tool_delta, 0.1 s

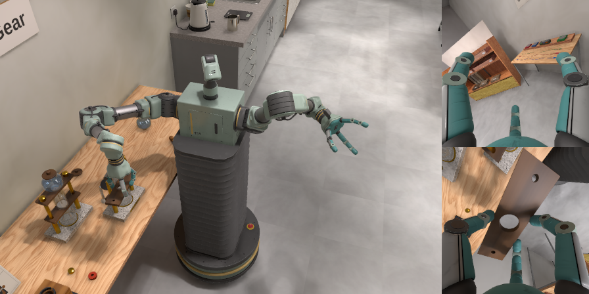R -416 1168 1079, 0 100 0, 98 0 -20, 64, tips 0 -47 147, 28 20 145, -31 22 146. L 482 956 1105, 47 7 -88, -88 0 -48, 142, tips 0 82 147, 71 -41 147, -71 -41 147. Base. Camera 1500, -1 66 75, 100 1 0

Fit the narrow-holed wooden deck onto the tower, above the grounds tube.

R500500500500500500485t500517498i502492499m503485497 L500500500500500500500 B501501497
